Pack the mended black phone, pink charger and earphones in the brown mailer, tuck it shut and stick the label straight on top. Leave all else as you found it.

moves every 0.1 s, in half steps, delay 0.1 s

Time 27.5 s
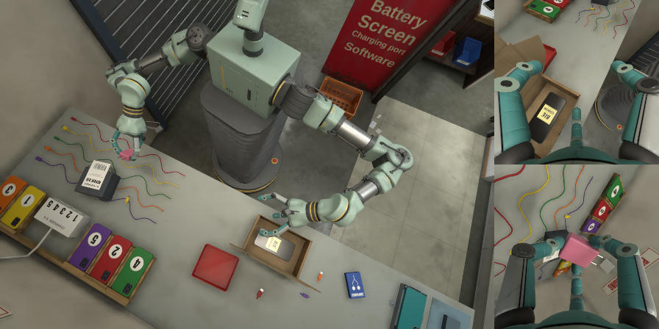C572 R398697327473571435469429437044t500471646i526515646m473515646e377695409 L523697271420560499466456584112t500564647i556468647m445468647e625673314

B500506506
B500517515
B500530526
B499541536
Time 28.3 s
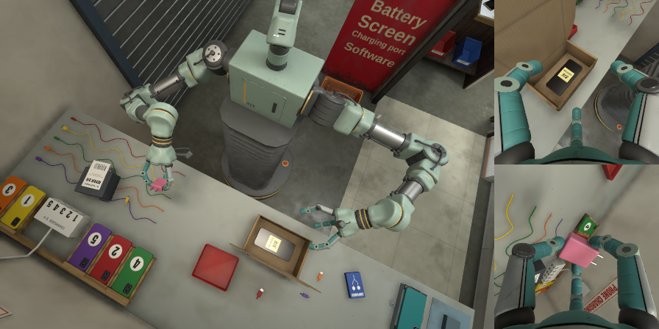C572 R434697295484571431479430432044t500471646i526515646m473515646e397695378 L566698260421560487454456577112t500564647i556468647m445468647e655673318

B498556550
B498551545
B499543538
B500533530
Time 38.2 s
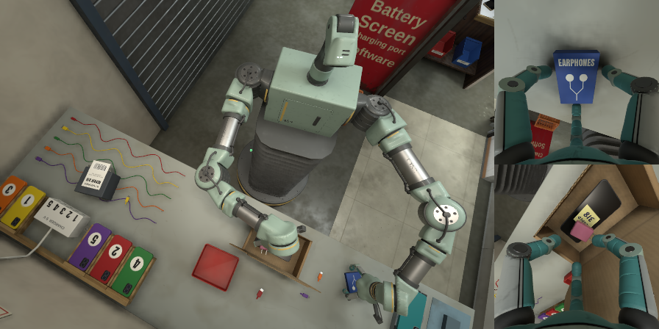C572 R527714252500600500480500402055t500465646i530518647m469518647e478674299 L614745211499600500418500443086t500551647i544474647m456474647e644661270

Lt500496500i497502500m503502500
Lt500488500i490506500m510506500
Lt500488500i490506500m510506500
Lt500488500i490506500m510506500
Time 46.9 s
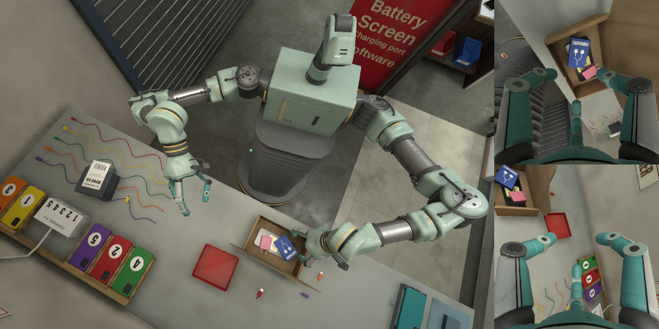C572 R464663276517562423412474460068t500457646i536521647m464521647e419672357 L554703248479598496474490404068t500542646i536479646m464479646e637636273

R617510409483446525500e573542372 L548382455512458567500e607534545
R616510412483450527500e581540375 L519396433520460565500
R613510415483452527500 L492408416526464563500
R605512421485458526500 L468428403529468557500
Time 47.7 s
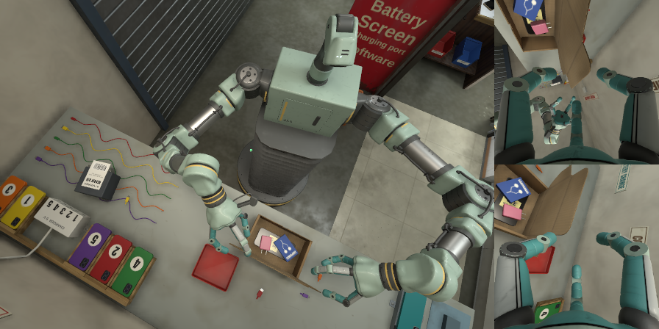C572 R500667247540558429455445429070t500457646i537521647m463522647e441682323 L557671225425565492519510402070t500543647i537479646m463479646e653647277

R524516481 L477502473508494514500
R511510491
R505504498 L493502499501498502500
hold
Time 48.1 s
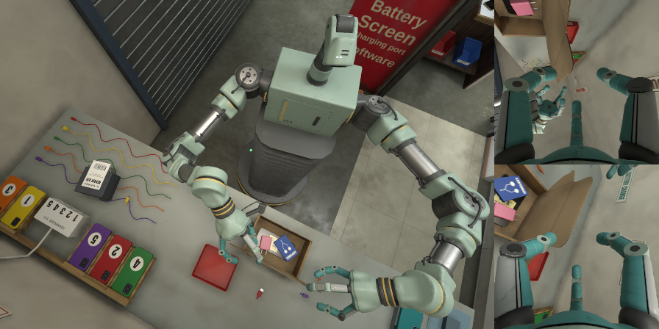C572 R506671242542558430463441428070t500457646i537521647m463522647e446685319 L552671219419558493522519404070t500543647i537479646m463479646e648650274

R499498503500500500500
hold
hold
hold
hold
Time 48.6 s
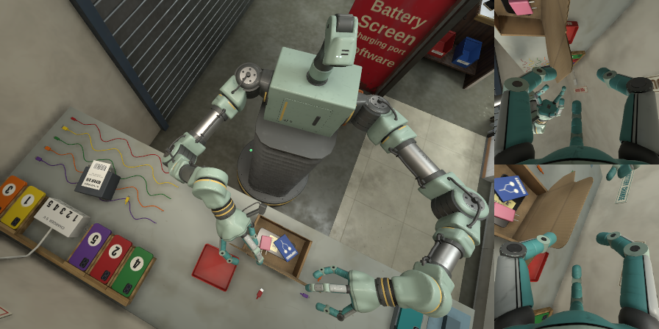C572 R506671242542558430463441428070t500457646i537521647m463522647e446686319 L552671219419558492523519404070t500543647i537479646m463479646e648650274

R497498503 L497496503
R495496504 L495496504
hold
hold
L498498505
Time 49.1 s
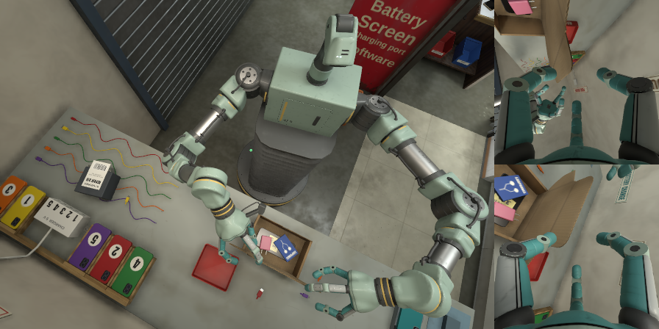C572 R506671242542558430463441428070t500457646i537521647m463522647e446686319 L552671219419558492523519404070t500543647i537479646m463479646e648650274

hold
R500498504
hold
R499502503 L499500503
R501510497 L494510501
R503524492 L488522499
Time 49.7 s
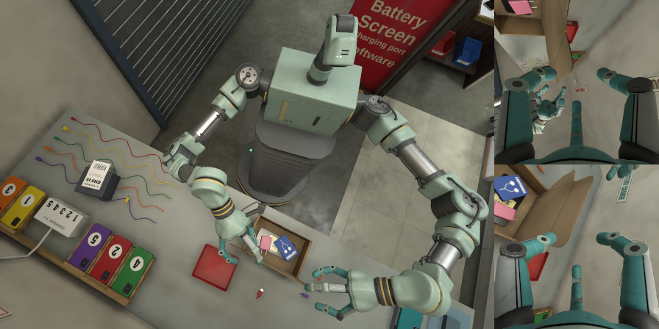C572 R505671242542558430463441428070t500457646i537521647m463522647e446686319 L551671219419558492523519404070t500543647i537479646m463479646e648650274

R504540485 L483540496
R504556479 L478554494
R505562476 L474564492
R507566475e528556499 L473566492
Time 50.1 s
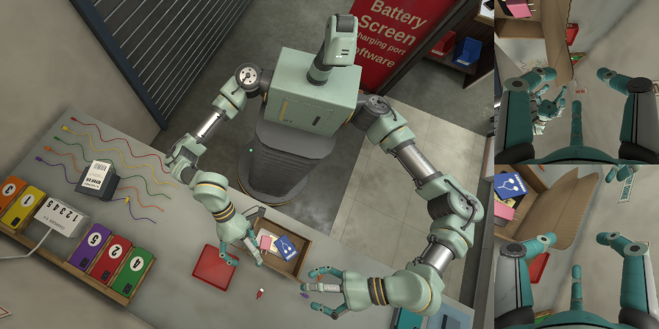C572 R506675240542558431463441428070t500457646i537521647m463522647e447690319 L550675218419558492523519404070t500543647i537479646m463479646e646653272

R507562477497498503500e529556501 L474562492496502500500
R505552481494494507500e526548500 L478552494491506500500
R503536486489486514500 L485536496483514501500
R504520494483478521500 L491520500472522501500
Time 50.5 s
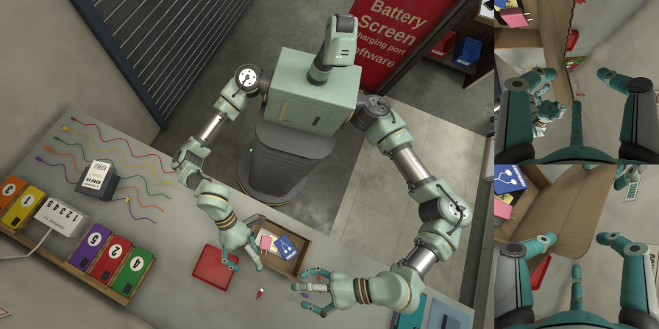C572 R507687235542558430465440428070t500457646i537521647m463522647e451698320 L545687216419558492522517404070t500543647i537479646m463479646e644658271

R505508502476474526500 L497508508467528504500
R507502510473470527500 L499500513461530506500
R509498516471470528500 L502498519461530506500
R510496518469470529500 L503496521459530507500
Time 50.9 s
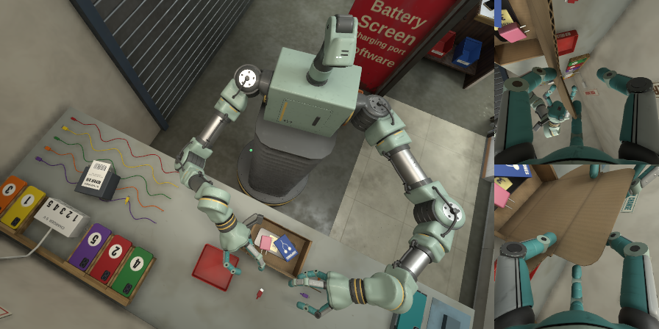C572 R508689235545556430482429432070t500457646i537521647m463522647e452702321 L544690216417556494509502400070t500543647i537479646m462479646e643662270

R512498517469470529500 L503498523459530505500
R512500517472470530500i501499500 L503500523459528505500m501498500
R512502517472472532500t500501500 L502504523457526501500
R512506517474476535500e506514504 L502506523455524498500m503497501
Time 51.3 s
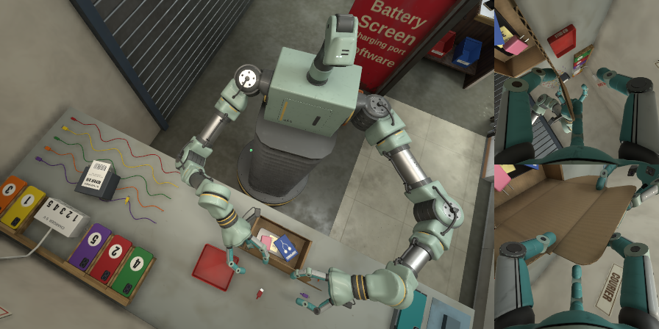C572 R510689237548551429504418443071t500456647i536523647m463522647e451704323 L545689219414551496493481402071t500543647i537477646m461480646e646666271

R514508516474478540500i502497500e507512501 L502508523453524497500
R514510516475480542500e508508499 L500510524452522495500i501502501m504496501
R513510514477482543500e507502497 L500512524453518492500m505496500
R515512513479486546500i501497500 L499514522451514489500
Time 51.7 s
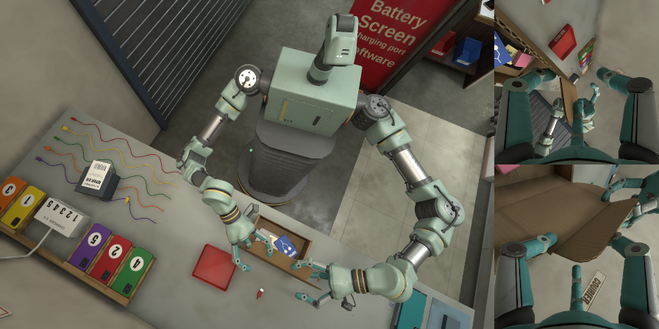C572 R512690240547551428527414457070t500458646i538523647m463522647e452706323 L546690223414551495481458411071t500543647i537478646m461479647e649667272

R514512511482492547500 L498514521452508484500i501502500m504497499
R513514510484496548500 L495516518451504482500
R511516504486502548500i501497500 L493518514454496481500
R505516502491510543500 L495518509459490481500
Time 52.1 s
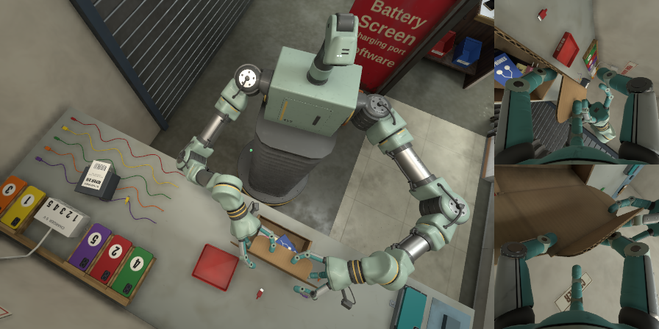C572 R514692241539554425550419468070t500458646i537522646m463522647e452705322 L546692225417554487472439426069t500543647i537479647m463480646e652666274

R498514505498522531500t500499501 L503514503472480482500i502501500m502495501
R488508512504530518500t500498501i503498500m499500500 L513510501487470486500t500501500i503501500m501494501
R478504520509538505500t500498500i503498500 L524504496500462489500i503500500m500494501
R473500523511540500500i502498500m499501500 L531500495507460490500t500501500i502499500e505466507
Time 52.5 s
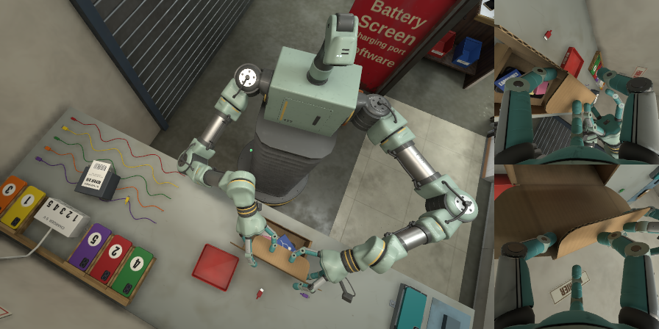C572 R514694242522558422561429465071t500457647i538522647m463522647e454702319 L546694226424558471471430435070t500544647i538479647m462479647e654661275

R477494521508530503500m499501500 L530496493502468490500t500501500i500498500m502496500
R480492513505516511500t500499500i501498500m498501500 L523494492493482490500t500502500i501498500m502496500
R487488506499496522500i501498500 L510490493482502488500m503497499
R492486501496482530500t500498500i501499500m498501500 L502488495474518485500t500502500i501499500m503498499
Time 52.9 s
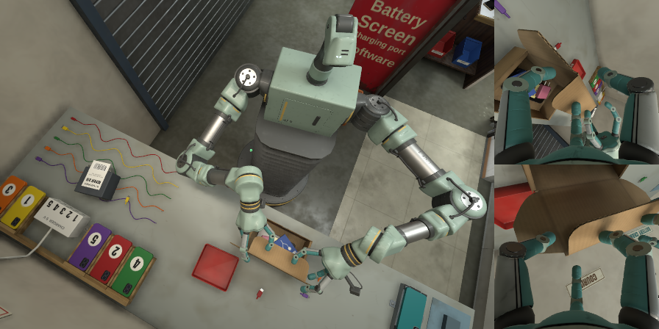C572 R510694244507562422555432452075t500455647i541523647m461522647e454698317 L551694224433562459480432430076t500545647i539478647m459475647e655657276

R497484497494472536500i501499500 L497486497468528481500i501499500
R498484496493468538500t500498500i502499500m498501500 L495484498466532482500t500502500i501499500m502498500
R498482496493468538500m499501500e496494502 L495484498463532481500t500501500m502498500
R498484496493466538500t500498500i502500500m498501500 L494484496464532483500t500502500i502499500m501498500
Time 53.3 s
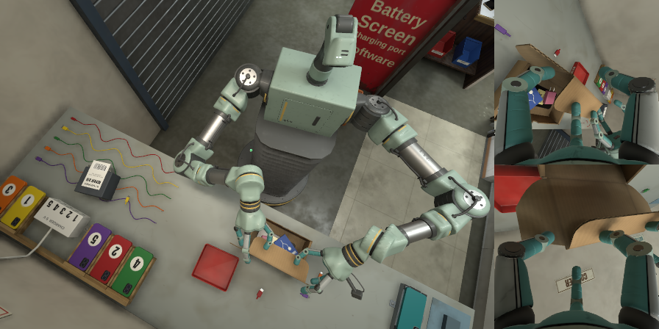C572 R509692244506561421571442460078t500453647i541523647m460523647e453695316 L551693223433561458467424444078t500547647i540477647m459475646e655655277

R498484496493466538500m499501500 L494484496464534483500t500501500m501498500
R498484496493466538500t500498500i503501500m498501500 L494484496464534483500t500502500i503499500m499498500
R498482496491468539500 L494484496464534483500i502499500
R498482495491468539500t500498500i503500500m498501500 L495484498463534481500t500502500i502499500m499497500
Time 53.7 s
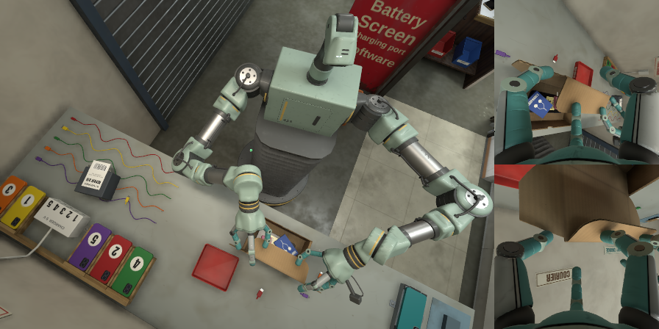C572 R509690243508559420587457477081t500451647i543524647m458524647e452693317 L550690222431559458452419466081t500548647i542476647m458475646e655653277

R498484496491466539500t500499500 L495484498464534483500
R498484496492468536500t500498500i503500500 L495484498466532482500t500502500i501499500m499496500
R498486496494472531500t500499500m499501500 L495486498470526487500i501499500
R499488498495480524500 L496490500477520488500
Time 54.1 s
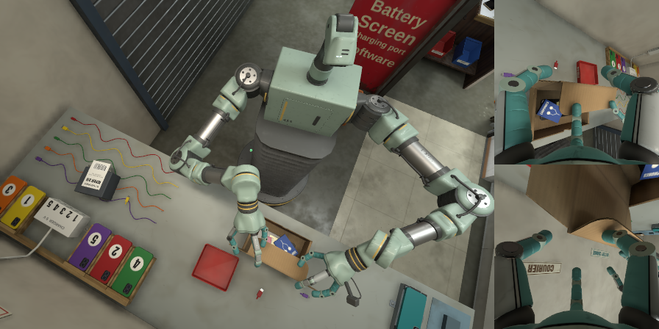C572 R509688242510558419597476495085t500450647i544526646m457525647e450691317 L549688222429558460440420491084t500550647i543475647m456475646e655652277

L498494501486512493500m499497501
R499496503499494507500 L498496501
hold
Ri501499500 Lm500496500
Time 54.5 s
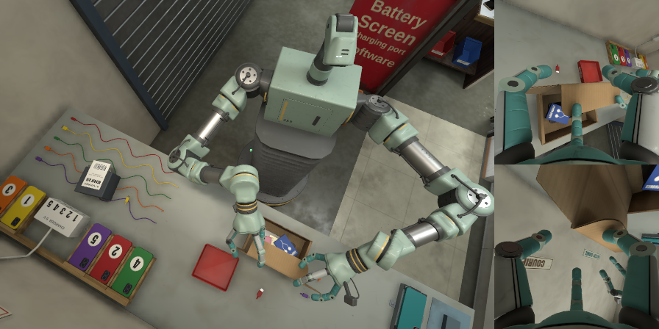C572 R509687241511557419599486504086t500449647i545526646m456526647e450690317 L549687221428557461436423504086t500551647i544475647m455475647e654651277

hold
Ri501498500
R498498501499500498500 L500500500501500502500
R496500502500500491500 L501502497508500503500
R491504500505500482500t500499500m499500500 L504506494516500506500m500495500
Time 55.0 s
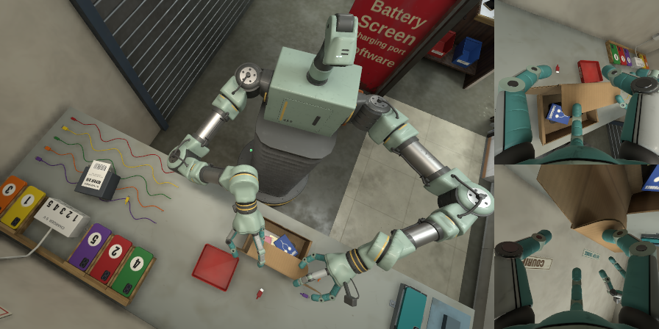C572 R509687241512557419599486505086t500449647i545526646m456526647e450690317 L549687221428557461437423505086t500551647i544475647m455475647e654651277

R487508499509500472500i501499501 L507510490528498509500
R482512499512502462500t500499500i502500501m499501500 L508514488536498513500t500501500i501499500m499495500
R479514498514502457500t500499500m499501500e488538527 L507516486544498516500
R479516498515502454500t500499500i502501500m499501500 L508518483547498517500t500502500i502499500m499495500
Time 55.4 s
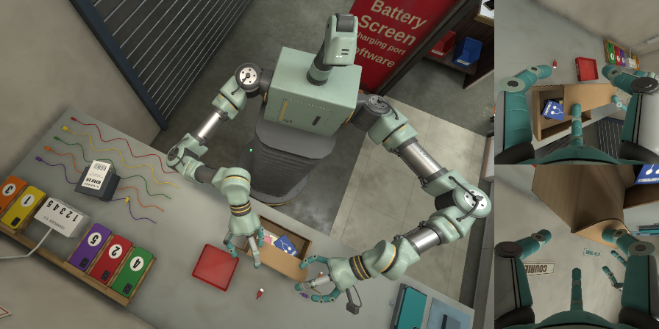C572 R507688241521559422596471503088t500448647i546525647m455526647e448692320 L550688220425559469440420493087t500552647i544474647m455474647e654653276

R479516496514502452500t500499500 L508518483547498517500t500501500m499495500
R479516498514502452500t500498500i502501500m498501500 L508518483545498517500t500501500m499495500
R478518499515504454500t500499500 L511518484547496517500t500501500
R477518502516506456500i501500500m499500500 L511520484546494515500
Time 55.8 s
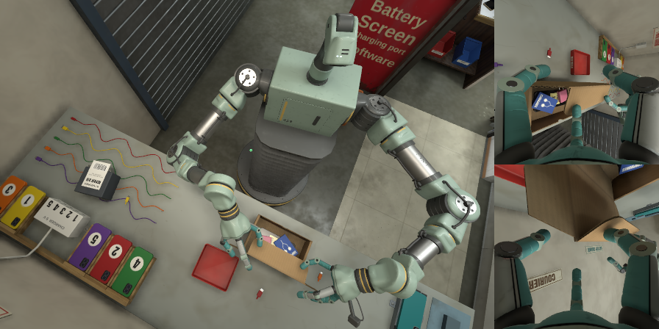C572 R505691241533558426587450499090t500447647i547527647m455526647e445698325 L551691217421558482447419474091t500553647i546474647m452473647e652659274

R477520503519510459500i499500499 L514520487546490510500
R479522507523514462500 L515522489544486507500m503497500
R482520510524520465500 L517522495542480501500m504498500
R489520514526526469500i499499500 L515520500539474498500
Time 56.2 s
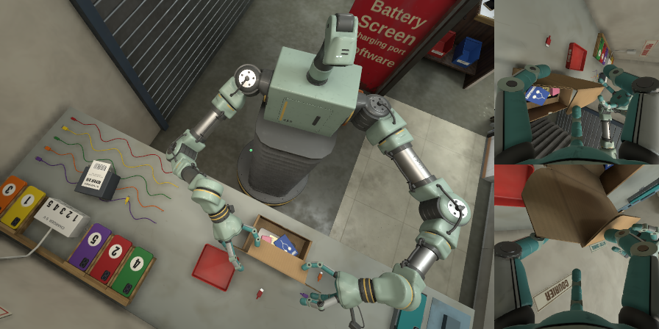C572 R501694241543556429572432490091t500447647i547528646m454527647e443702329 L553694215418556493453425452093t500553647i546474647m450471647e649663272

R498516516526530474500 L512518508535468495500m505499500
R503514516524534476500i499498500 L510516513534466494500m506500500
R507514516525534478500i499497500 L507514516534464492500m507501500e510478507
R512514517525536478500t500499500 L504514520534464492500i500498500e507474506
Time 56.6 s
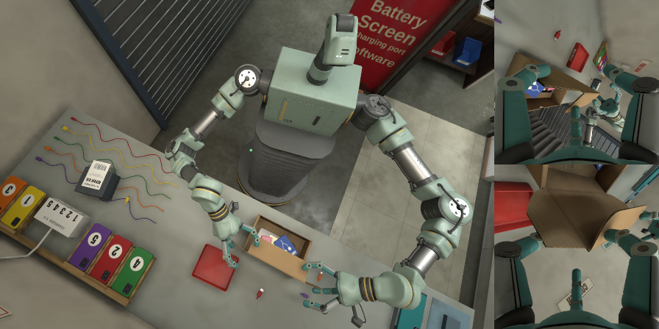C572 R500697243542559431558424470091t500447647i547528646m454527647e442702331 L555697215419559492461438432093t500553647i546475647m451470646e650663273

R516516517524534476500 L502516523534464494500m506503501e507476506
R524516516523534472500 L498516529534466498500i500497500m506504501e506484504
R533516516520528471500i498499501 L490516537536470502500i500496500m505505501
R544516516517520473500 L483518545532478503500m504505500
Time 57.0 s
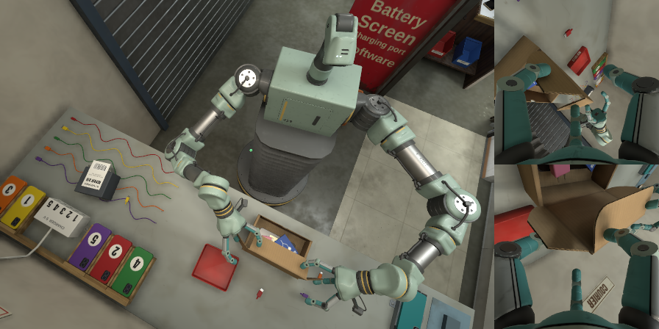C572 R502700245537563432538423449092t500446647i547526646m454527647e442701330 L556700219423563489475455414091t500553647i547475647m455471647e652659274

R556514517508504479500 L476516554522494506500i499496500m503504500
R560512517501488487500e527532492 L474514560510512507500m502503500
R556514523493474499500t500501500e523534498 L481516561496526506500i498496500
R548516529488464507500 L491518559486534504500i497495500m501501500
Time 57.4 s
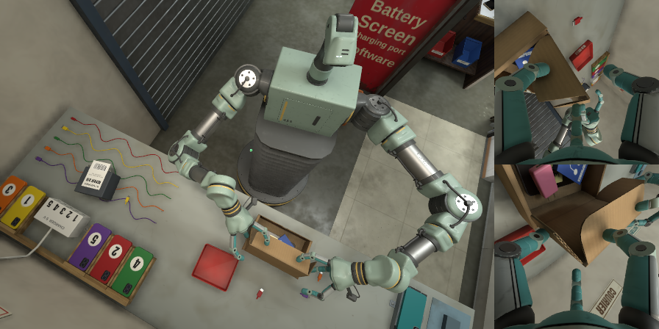C572 R510703248542563434529422444091t500445647i546526647m454527647e445704329 L554702226422562494478464409090t500554647i548474647m456475646e653659275

R541522534488460516500 L498524555479538498500
R536526537488460523500i501500500 L504526553476540495500i496496500
R532530538492462526500t500502500 L506530550476538491500i496498500m500499501
R527532536498468525500i501500500 L509534544478532485500i496499500m500498501
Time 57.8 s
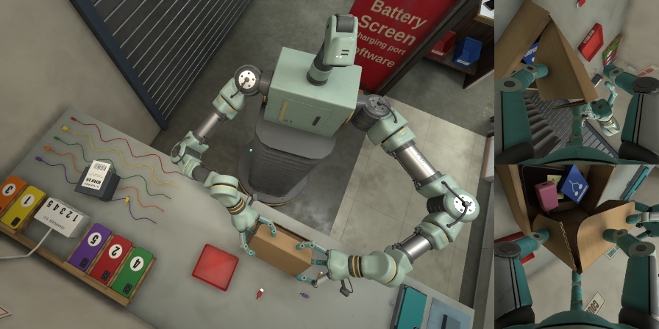C572 R516706253549563440546423456092t500445647i546526647m454527647e446707330 L554706234422563503461456419091t500554647i548471646m455476646e655662276

R516538537511482519500 L516538537490518478500i496500500
R505540537523496514500 L522542530503504472500i496501500m501498500
R495544537534508507500t500503500 L529544520514490468500i496501500m501498500
R489544535537514505500 L531544515519484468500i499502500
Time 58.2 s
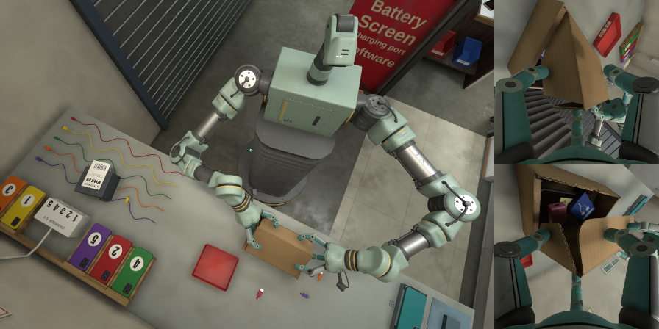C572 R519713258547571449558431457091t500447647i547527647m454527647e446706329 L557713240430571508449457426091t500554647i545471646m453474647e655662276

R487538530534516503500t500499500 L529538511518482470500i502502500
R491528524528514503500i499499500 L523528507514486477500m503499500
R494518516 L513516505
Ri497499499 L507508506505496491500t500499500m501500499
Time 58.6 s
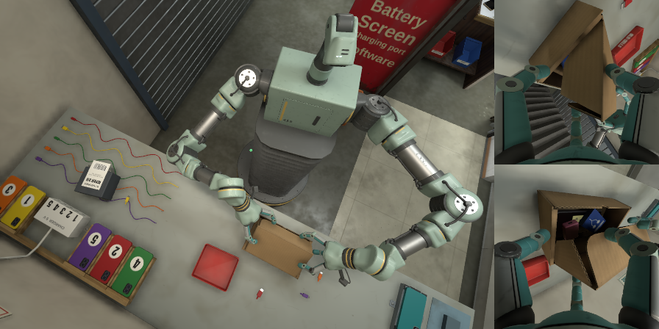C572 R517719263543580458554440441093t500447647i548527647m453529646e444702329 L561719241441580509450472418094t500556647i546473646m453471647e654659275

L503504503t500495500i495503500m503505500
Rm502496500 Lt500491500i491505500m506507500
Ri496500500m502495500 Lm505506500
Lt500493500i497502500m503504500
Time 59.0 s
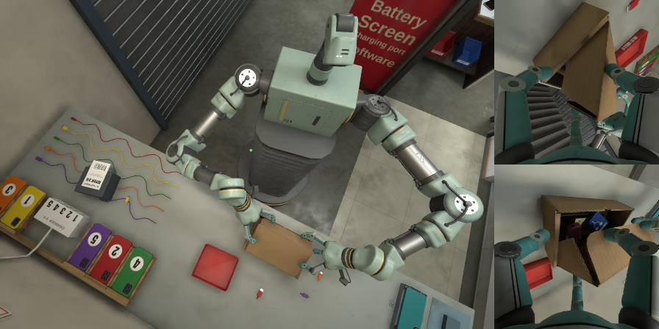C572 R517720264542581460554442439093t500446647i547526646m452530646e444701328 L562720241442581509450474417087t500556647i540476646m455473647e653658275

Rm502495501 Lt500495500i501500500m501503500
Ri498500501m503495501 Lt500496500i502499500m500503500
R501500502501502502500m503494501 L502502504499498498500t500497500i503498500m499502500
R501502502502504505500m503494500 L500506504496496495500i503498500m498502500
R503508501503506512500e514496483 L498510505492494491500t500498500i503498500m498501500
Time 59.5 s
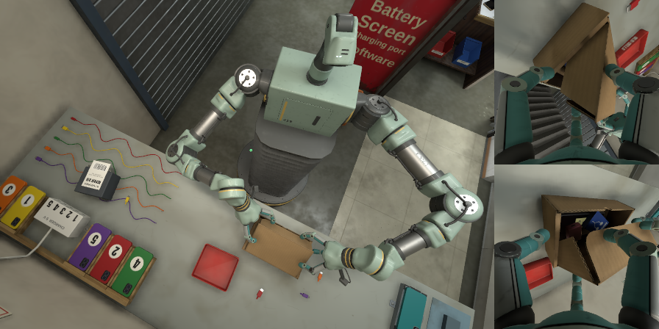C572 R517720264541582459554442439092t500446647i546526647m453528647e444701328 L562720241443582509450474418087t500555646i541476646m455473647e653658275

R505514502504510518500m503494500 L496514506489490485500i503499500
R505518502503510521500 L496518506485490485500i502499500m499501500
R505522502500510520500i497501500m502494500 L496522506484490488500m499501500e488478497
R503526503495506518500 L499526507482494495500t500499500i501499500
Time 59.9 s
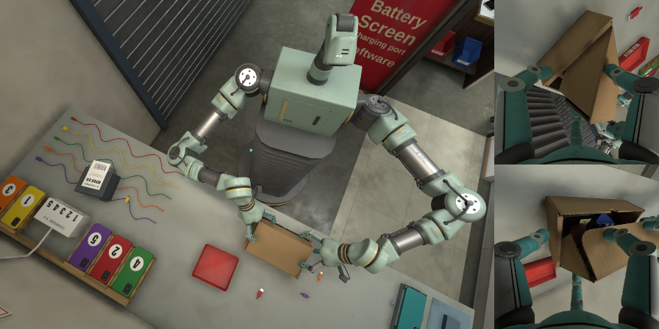C572 R517722264532585459557448436091t500446647i547526647m454527647e446700325 L562722242448585501452471417090t500555646i543475646m454472647e652655275

R504528505488504512500i497502500 L500526509484496503500m499501500
R501528508484500507500m501495500 L501526508485502511500m500501500
R500528511481494502500t500499500i498503500m500495501 L504526509489506516500t500500501m499500500
R499524512482488495500i498504500 L506522508493512518500t500501500i501500500
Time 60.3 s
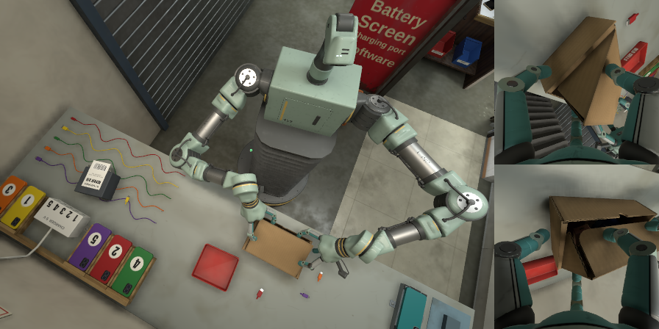C572 R518726264526584453559448439091t500446647i547526647m454527646e447702325 L562726242447584492453463420092t500556646i544474646m453472647e653655276

R498522510484484489500m500495501 L506518508497516519500
R498518510487482486500t500499500i498503500m500496501 L506516508502520519500m499500500
R496516511490482482500t500499500m500496501 L506514508506520519500t500499500i501499500
R499518512495482483500m500497500 L507514510509520516500
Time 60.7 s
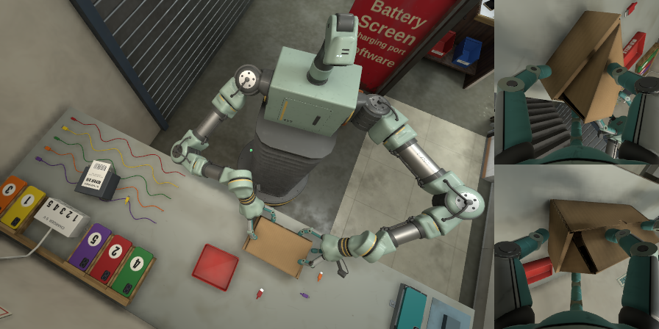C572 R518729266534578448561440449094t500445647i547529647m452527647e445709332 L563729243438578496451457424095t500559646i544475646m452471647e658661278

R501520513500484485500i500499500m501497500 L506516513510516509500m501500500
R503520512505488491500i502498500 L506516513509512500500
R507520510511492500500 L501516513506506493500
R508516508513498505500m503498500 L500514511503502488500t500498500
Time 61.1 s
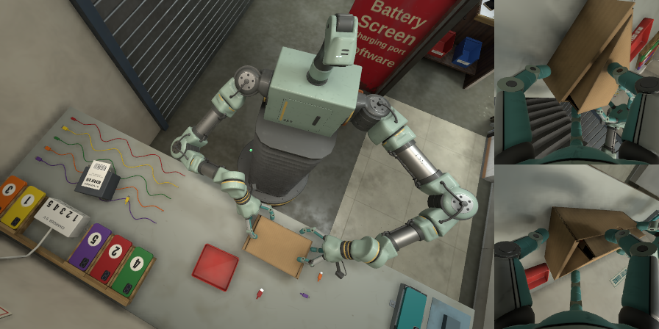C572 R518731267543575450561435454096t500445647i547528647m449527646e443714338 L564732245435575505446459426096t500559646i545474646m452471647e660667278

R507512506515500509500m505498501 L499510507502498484500t500497500
L500504504501498487500
R504504505509500505500m506498501
R503502503m507497500 Lt500498501
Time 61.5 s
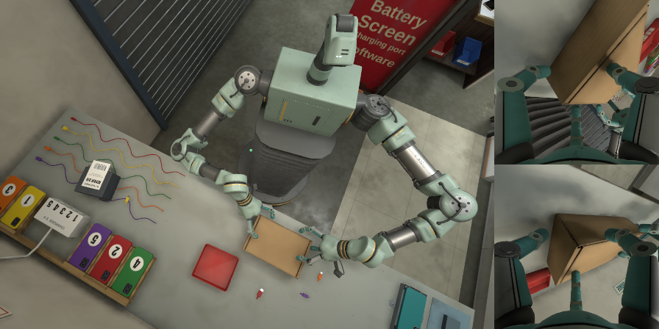C572 R519733268540580455563440451097t500445647i548528647m449528647e444712336 L564734246440580506444463426095t500558646i545474646m452471647e657665277

Rm508497500
hold
Rm507496500
Rm507496500 L499500503
R501496506 L502494504
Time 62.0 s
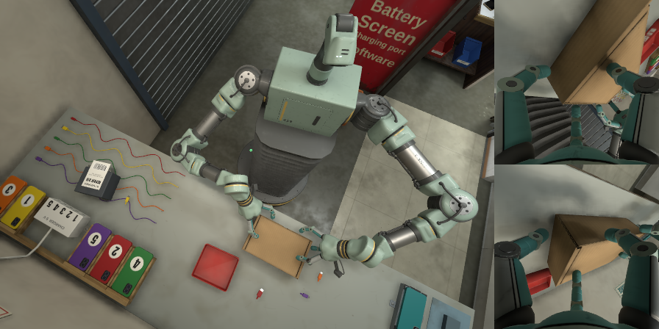C572 R519733268539581456564441450096t500445647i548528647m451529646e444711335 L564734246441580505444463426095t500558647i545474646m452471647e657664277

R497488512m507495501 L509486505
R492470521 L520468506
R486450532 L533450510
R476430541499502498500m499500500e465456509 L542428512500498500500i503498500m500501500
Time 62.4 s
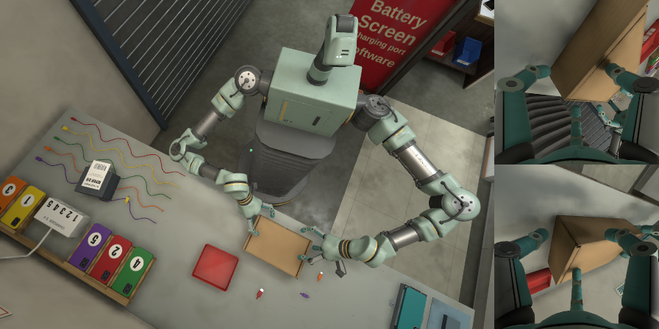C572 R518732270539581456564442449091t500445647i548528647m457525647e443710335 L566732246441580506444464426094t500556647i545474646m452471647e658664277

R463418551500506496500m496502500e454448520 L553412516501494502500
R445418548500514491500m495503499 L558400514503486503500
R425424539498524486500t500501500m500500499 L558396514507478506500
R406442526499536478500t500509500i492495500m509495500 L553398512511466510500
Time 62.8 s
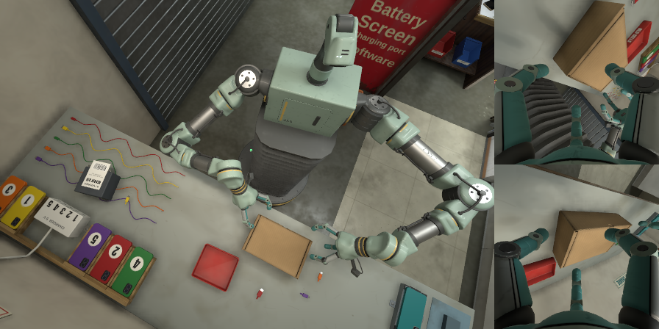C572 R512720276539580454560440447094t500445647i548528647m453527647e437702337 L574719247440580504447464423095t500556647i548472646m452472647e666659283

R387458510498548470500t500512500i490494500m510494500 L546402510515454515500e558480558
R369474496499556463500t500512500i490494500m510494500 L539406509518444521500e554482559
R356486487497562458500t500512500i490494500m511494500 L534408507521438523500e552492558
R350492483495562454500t500512500i489494500m511494500 L529412507523438527500e550496559
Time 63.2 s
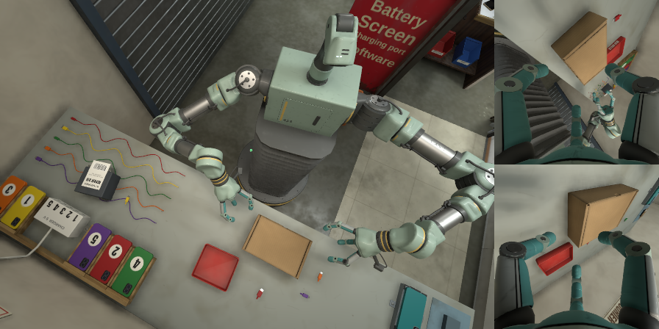C572 R495713278539573444534432435070t500457647i538522647m464521647e427698353 L581703248434575494471467410096t500556647i548472646m452472647e676655293

R352496482494560452500t500512500i489494500m511494500 L528416505524438529500e544502555
R364496483495554454500t500511500i489494500m505497500 L526422504524444529500
R382496484495548459500t500505500i495497500m505497500 L521432504521452528500
R407496486496538467500t500504500i495497500 L517446504519464522500
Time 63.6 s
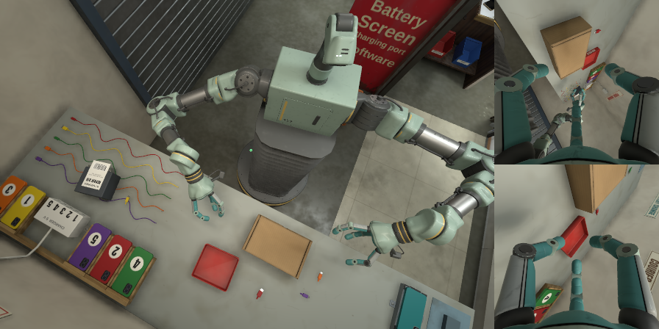C572 R473712274536562431495427432042t500472647i526515647m475515647e421698373 L586690248428566480506477403096t500556647i548472646m452472647e684655302

R432496490498528475500t500504499i495497498m506497498 L512460503514474516500
R456496493497518484500t500501500i499499500m501499500 L508474503508482509500
Ri500499500 L505486502
Ri501500501
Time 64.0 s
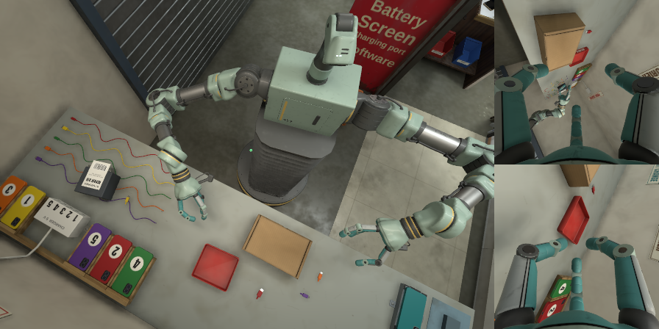C572 R462712272533556424474428435034t500475646i522513646m478512646e420697381 L587684248425561474522486404096t500556647i548472646m452472647e687656306

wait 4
R502500504
R503500503
hold
hold
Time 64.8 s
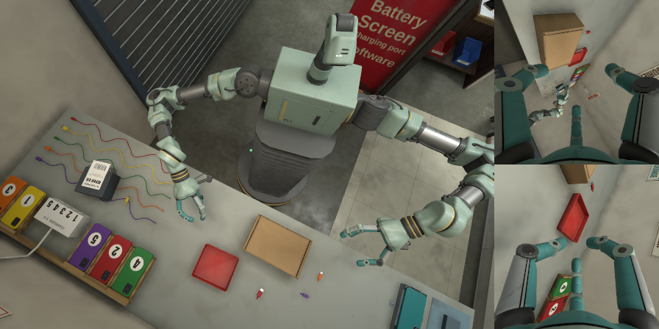C572 R461712272533556424473428436036t500474647i523513647m478513647e420697382 L588684248425561473524486404096t500556647i548472646m452472647e687656307

hold
hold
B501498496
B502494485
B505489470
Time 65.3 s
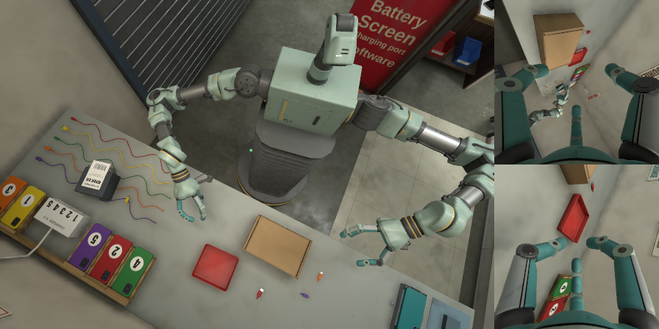C572 R461712272533556424473428436036t500474647i523513647m478513647e420697382 L587684248425561473523486404096t500556647i548472646m452472647e687656307

R495500502 L493496503500500500500 B507483456
B508478444
B509473435
B511471428
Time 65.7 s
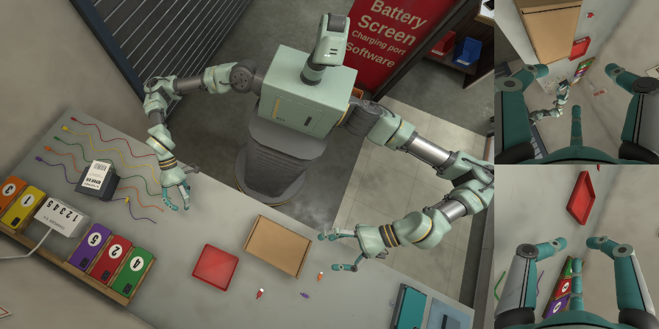C572 R442712284523556420466428439036t500474647i523513647m478513647e414697398 L565684245423561482512487402096t500556647i548472646m452472647e670656292

B511470425
B510470425
B510472429
B509475435
